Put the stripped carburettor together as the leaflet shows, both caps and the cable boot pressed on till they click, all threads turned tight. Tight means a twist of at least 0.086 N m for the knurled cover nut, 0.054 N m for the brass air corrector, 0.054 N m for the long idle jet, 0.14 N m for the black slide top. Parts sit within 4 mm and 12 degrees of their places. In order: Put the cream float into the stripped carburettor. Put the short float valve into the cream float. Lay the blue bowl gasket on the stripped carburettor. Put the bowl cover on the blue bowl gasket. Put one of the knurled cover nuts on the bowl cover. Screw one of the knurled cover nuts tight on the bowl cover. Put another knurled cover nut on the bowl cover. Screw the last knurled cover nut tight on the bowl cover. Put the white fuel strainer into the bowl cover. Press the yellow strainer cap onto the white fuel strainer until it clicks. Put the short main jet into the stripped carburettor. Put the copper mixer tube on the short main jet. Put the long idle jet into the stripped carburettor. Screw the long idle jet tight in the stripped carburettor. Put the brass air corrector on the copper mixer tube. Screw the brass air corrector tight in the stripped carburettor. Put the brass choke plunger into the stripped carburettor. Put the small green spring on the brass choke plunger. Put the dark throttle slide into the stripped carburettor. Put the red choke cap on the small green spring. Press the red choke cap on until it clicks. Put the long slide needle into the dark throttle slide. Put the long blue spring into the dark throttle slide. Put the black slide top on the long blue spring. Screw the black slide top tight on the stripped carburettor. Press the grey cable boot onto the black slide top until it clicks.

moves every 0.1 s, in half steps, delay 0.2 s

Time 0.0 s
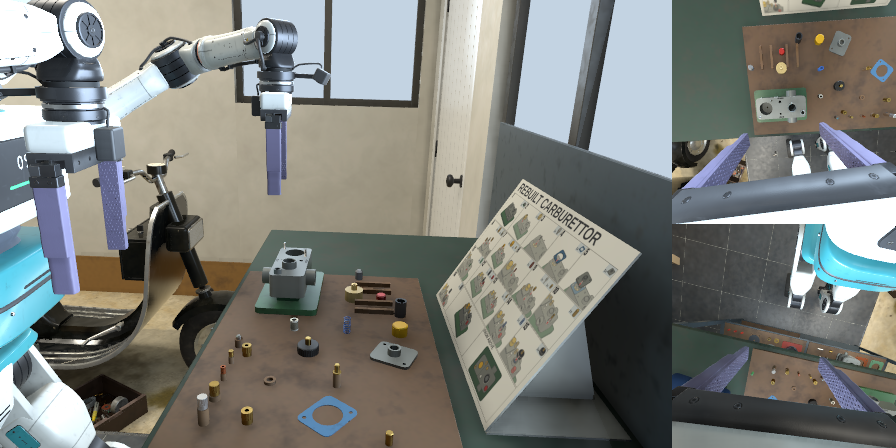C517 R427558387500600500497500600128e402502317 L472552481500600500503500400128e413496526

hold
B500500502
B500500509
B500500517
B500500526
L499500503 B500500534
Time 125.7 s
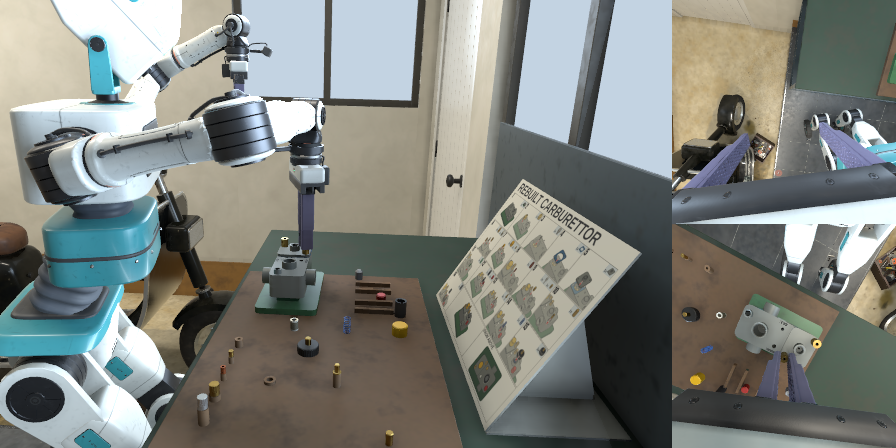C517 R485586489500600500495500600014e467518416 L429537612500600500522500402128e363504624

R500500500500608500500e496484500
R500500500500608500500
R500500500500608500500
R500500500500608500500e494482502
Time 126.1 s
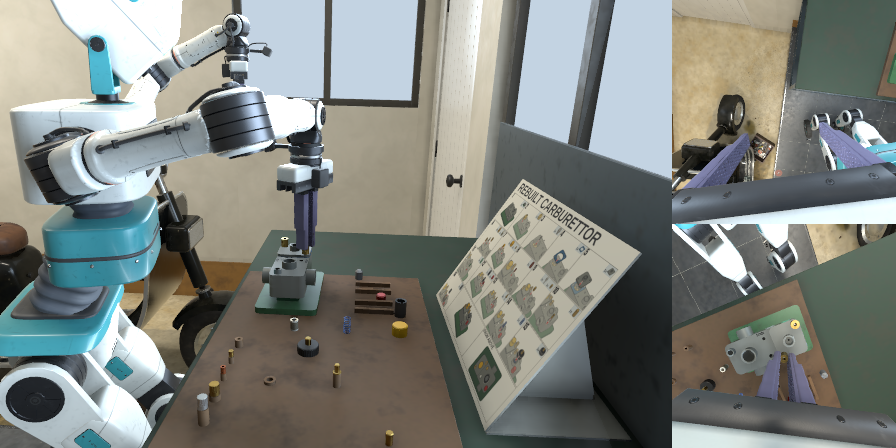C517 R485586489500600500570500571014e466515416 L429537612500600500522500402128e363504624

R500500500500608500500
R500500500500608500500
R500500500500608500500
R500500500500608500500e493478503
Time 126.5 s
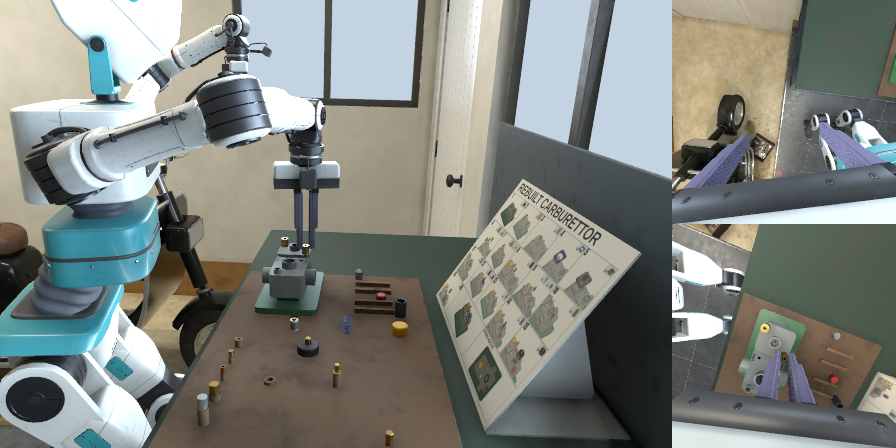C517 R485586489500600500600500495014e465512417 L429537612500600500522500402128e363504624

R500500500500608500500
R500500500500608500500
R500500500500608500500
R500500500500608500500e491476505
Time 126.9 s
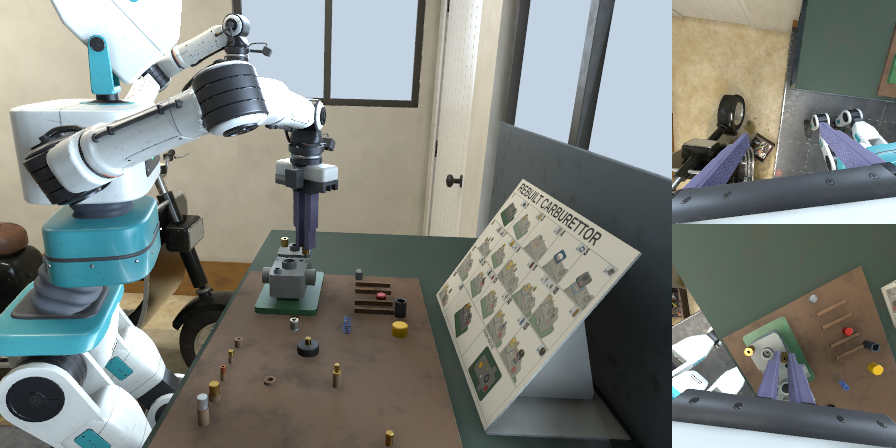C517 R485586489500600500564500423014e464508417 L429537612500600500522500402128e363504624

R500500500500608500500
R500500500500608500500
R500500500500608500500
R500500500500608500500e487474511
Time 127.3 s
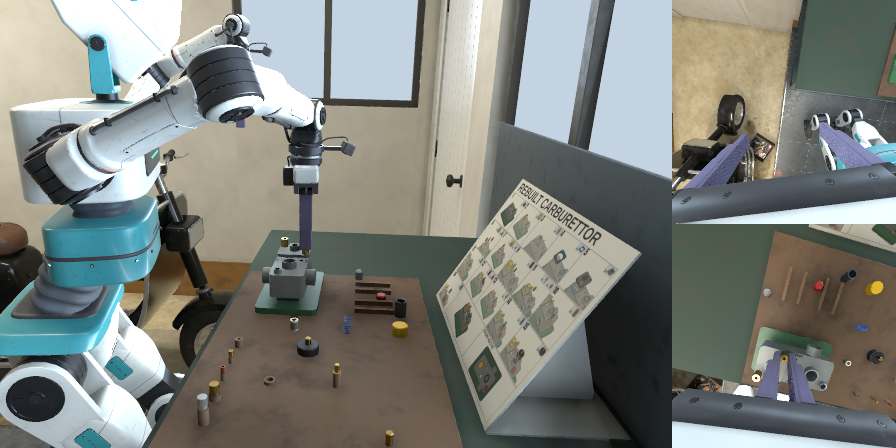C517 R485586489500600500485500401014e462503419 L429537612500600500522500402128e363504624

R500500500500608500500
R500500500500608500500
R500500500500608500500
R500498500500600500510
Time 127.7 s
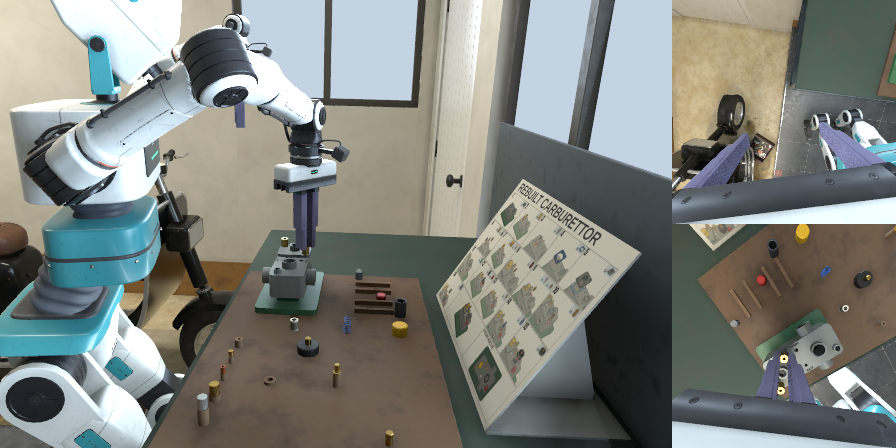C517 R485586489500600500417500444014e459497421 L429537612500600500522500402128e363504624

R500498500500562500506
hold
hold
R500498500500500500500
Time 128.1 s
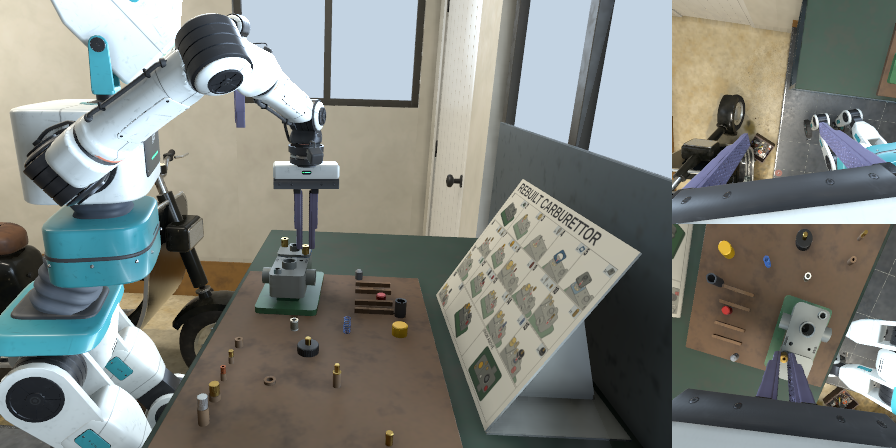C517 R485586489500600500401500490014e458494423 L429537612500600500522500402128e363504624

R500500500
hold
hold
R500500500500456500500
R500500500500410500500
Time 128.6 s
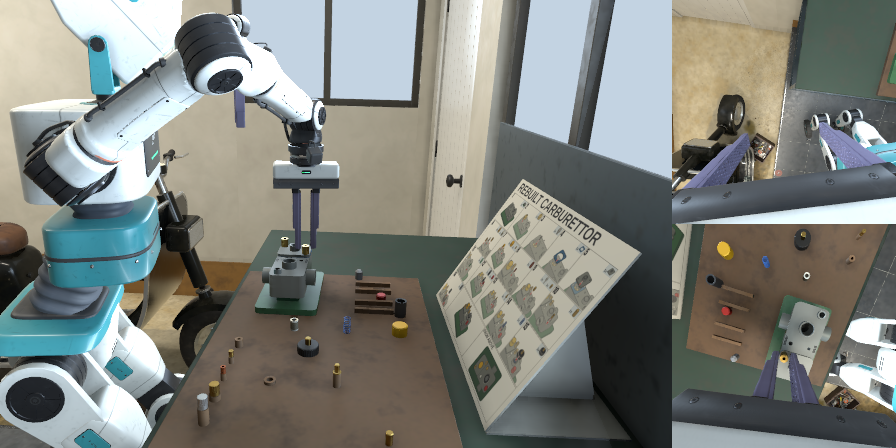C517 R485586489500600500401500490020e458494423 L429537612500600500522500402128e363504624

R500500500500398500500e512520491
R500500500500398500500
R500500500499396498500
R502500499499396498500
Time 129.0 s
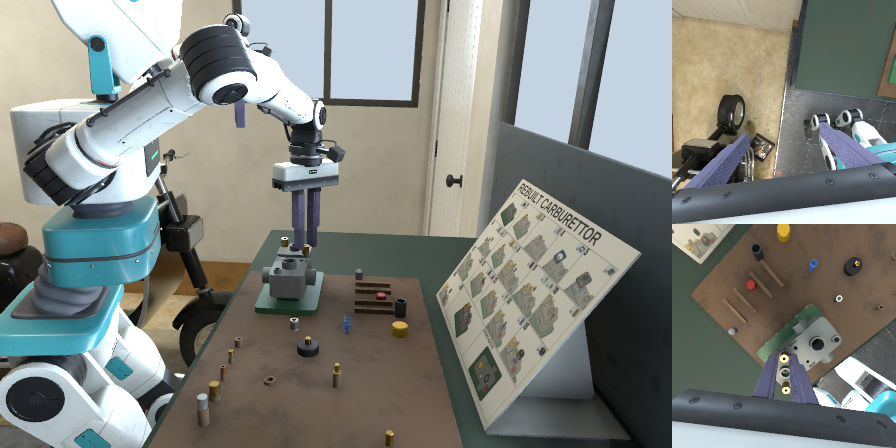C517 R485586489500600500433500426020e460499420 L429537612500600500522500402128e363504624

R500500500500396500500
R500502500500398500500
R500502500500398500500e507516495
R500500500500396500500
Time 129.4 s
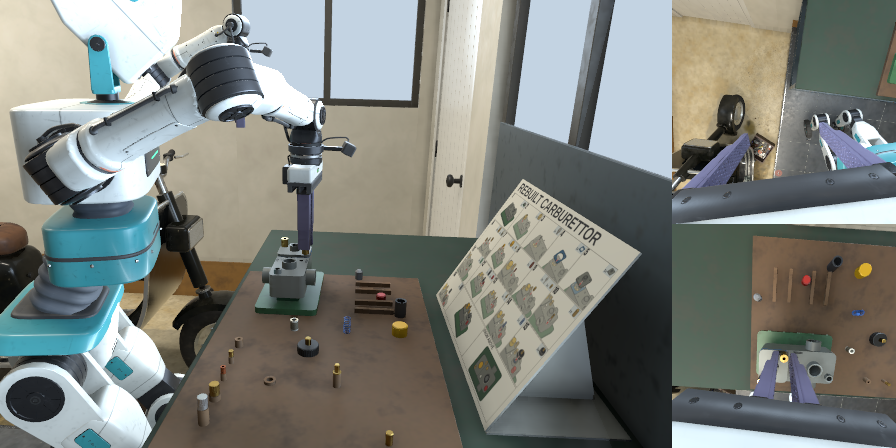C517 R485586489500600500507500400020e463505418 L429537612500600500522500402128e363504624

R500500500500396500500
R500500500500396500500
R500500500500396500500
R500500500500404500500e503512497
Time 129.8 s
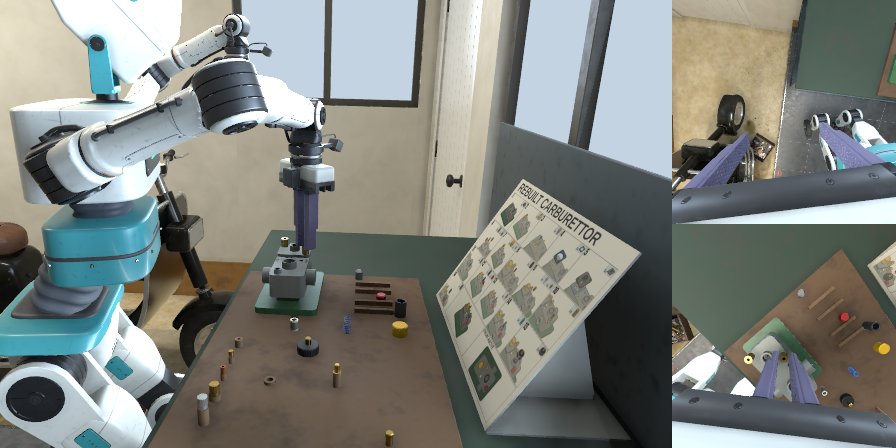C517 R485586489500600500576500436020e464509417 L429537612500600500522500402128e363504624

R500500500500442500500
R500500500500482500500
R500500500500498500500
R500500500500500500480
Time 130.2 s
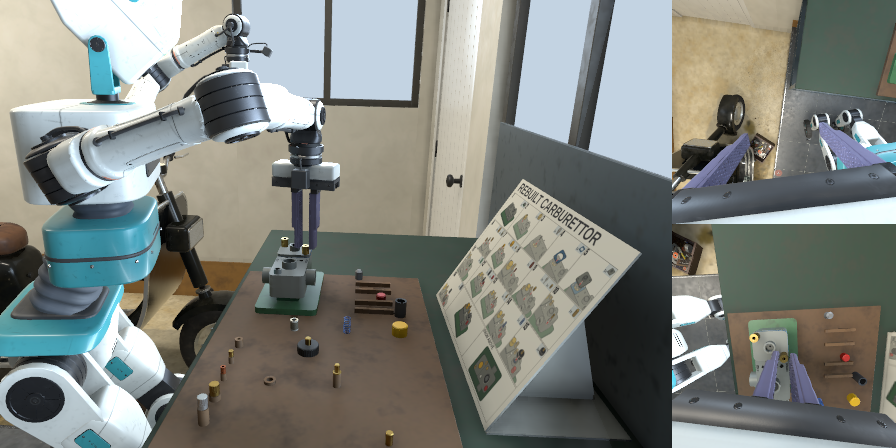C517 R485586489500600500597500476020e465511417 L429537612500600500522500402128e363504624

hold
hold
hold
R500500500
hold
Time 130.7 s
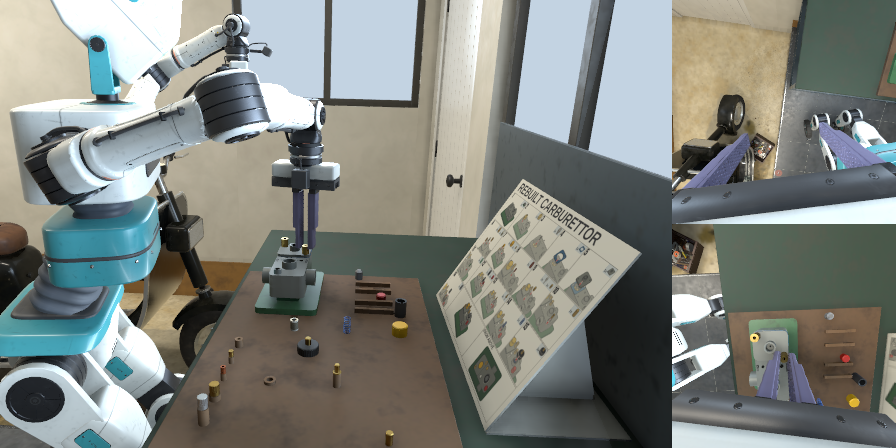C517 R485586489500600500597500476014e465511417 L429537612500600500522500402128e363504624

hold
R500500500500544500500
R500500500500590500500
R500500500500602500500e493480505
R500500500500602500500
R500500500500604500500
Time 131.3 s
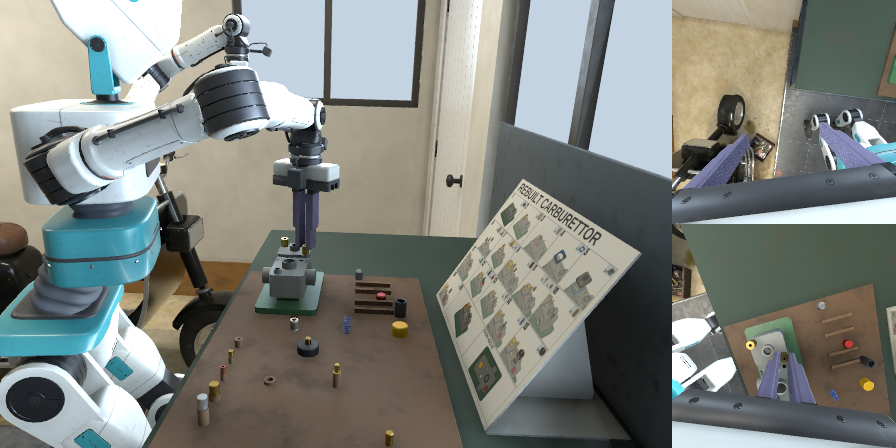C517 R485586489500600500578500438014e464508417 L429537612500600500522500402128e363504624

R500500500500604500500
R500500500500604500500e490476508
R500500500500604500500
R500500500500604500500
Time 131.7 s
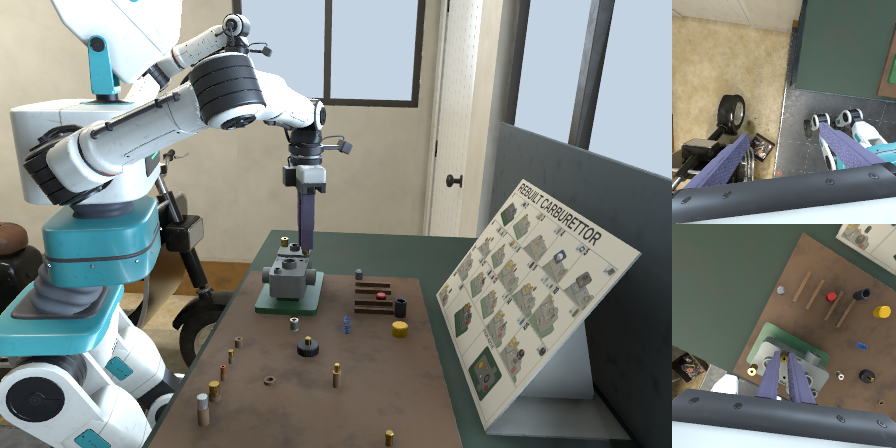C517 R485586489500600500510500401014e462504418 L429537612500600500522500402128e363504624

R500500500500604500500
R500500500500606500500
R500500500500604500500e486470514
R500500500500604500500
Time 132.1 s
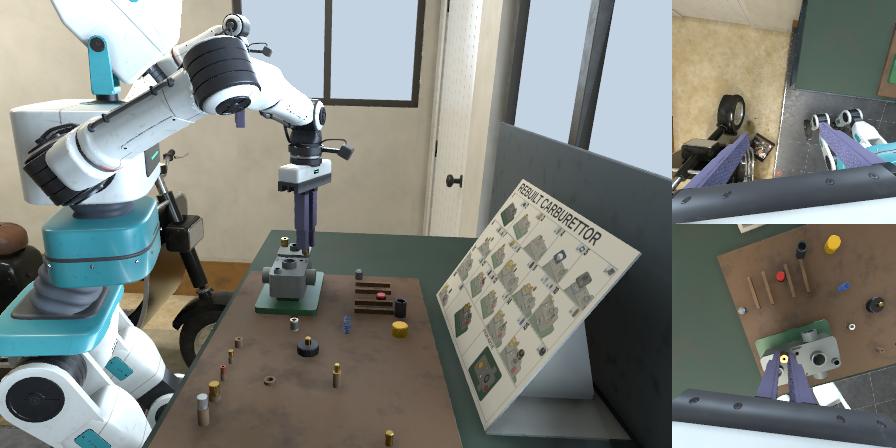C517 R485586489500600500436500423014e460499420 L429537612500600500522500402128e363504624

R500498500500598500510
R500498500500560500505
R500498500501520502500
hold
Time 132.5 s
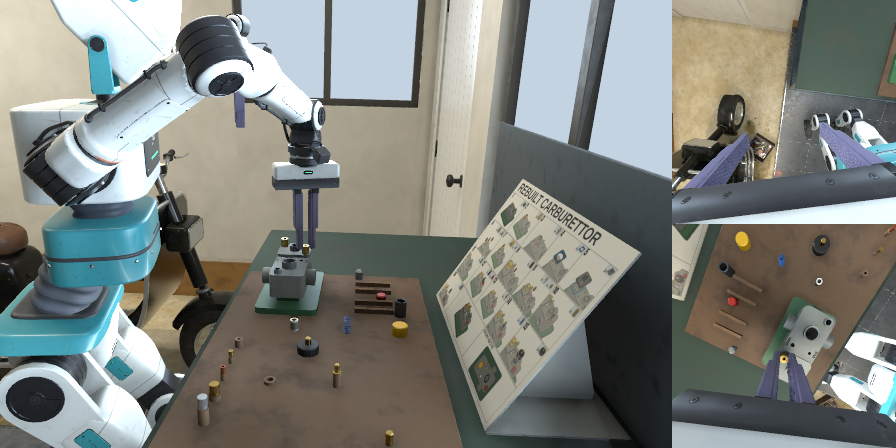C517 R485586489501600500401501486014e458494423 L429537612500600500522500402128e363504624

hold
R500500500
hold
hold
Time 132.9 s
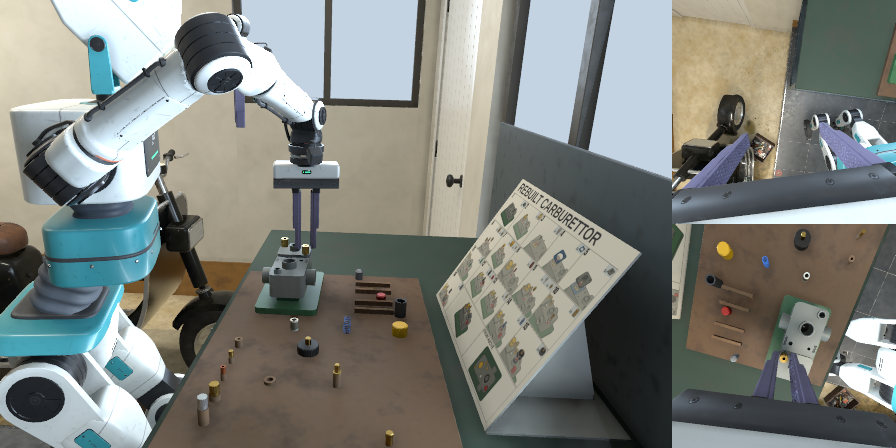C517 R485586489500600500401500490020e458494423 L429537612500600500522500402128e363504624

R500484489500496500500
R498472473500492500505
R496478446500488500500
R495492422498484501500
R496504412498482501500
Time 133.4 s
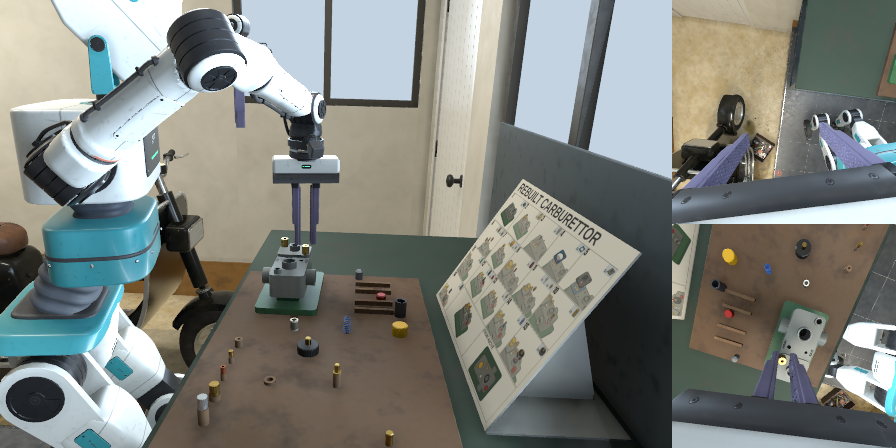C517 R484582482500600501401500484025e455493416 L429537612500600500522500402128e363504624

R495514410500480500500e477530414
R496524412500480500500e481558408
R494534414498480501500e482568417
R497544420498480501500e481566428
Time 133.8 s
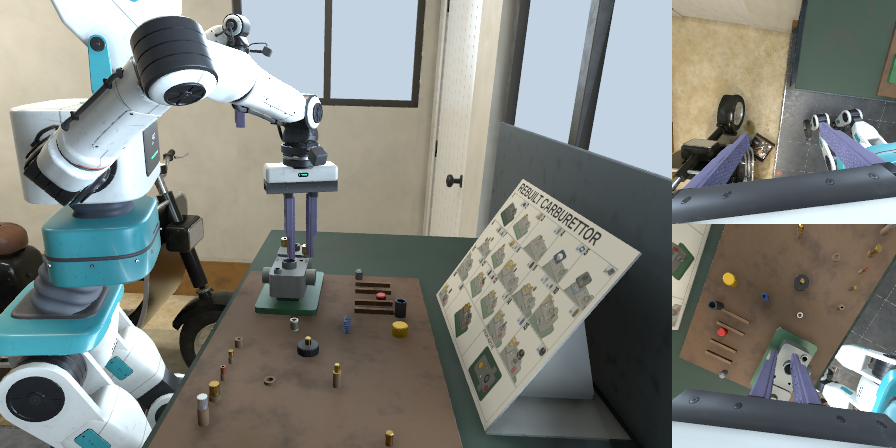C517 R483585462500600501405500470025e450501396 L429537612500600500522500402128e363504624

R496552431498480501500e479560440
R496560452497482499500e487550462
R499560470497486499500e496540478
R499542487500492500500e500530489
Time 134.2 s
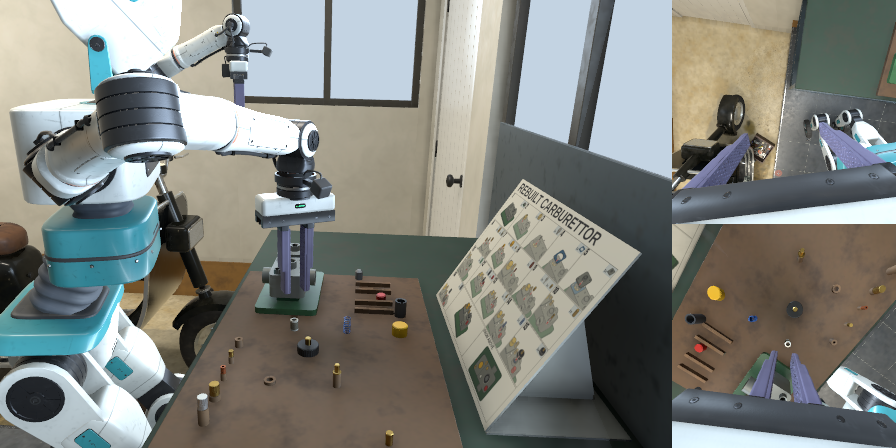C517 R482596447500600500410500455025e446515383 L429537612500600500522500402128e363504624

R499524498e503520497
R500510500
hold
R500500500
